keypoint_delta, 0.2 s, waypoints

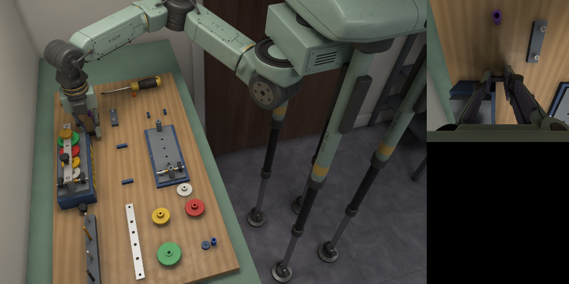R -351 740 712, 0 100 -1, 95 0 30, 23. Base. Camera 791, 0 74 67, 100 -1 0

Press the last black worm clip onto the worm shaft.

R501464498511500505489500499 B500500500
